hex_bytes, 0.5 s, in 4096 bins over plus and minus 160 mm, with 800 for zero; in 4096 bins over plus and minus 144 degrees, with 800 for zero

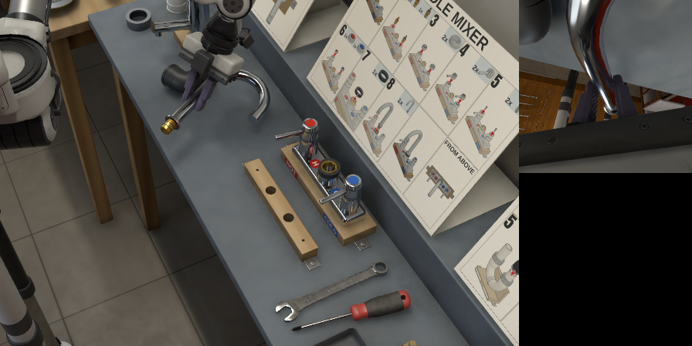R -126 1032 1035, -39 87 -29, 82 18 -55, 22. Base. Camera 1108, 0 77 64, 100 0 0

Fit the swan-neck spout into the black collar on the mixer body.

68F7FF67C7977DC5E0FED800800800
